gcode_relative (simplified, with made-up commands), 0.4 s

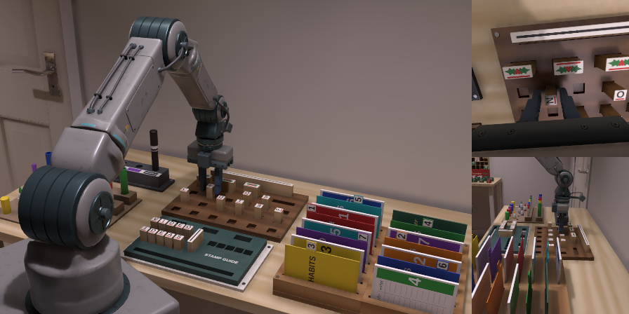R 599 295 840, 0 0 -100, 40 -92 0, 31. Base. Camera -271 -719 1532, 63 66 -41, 73 -69 1

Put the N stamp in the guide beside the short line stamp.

G91 G1 X-0.1 Y-0.4 Z-2.1 A0.0 B0.0 C0.0 S11.5
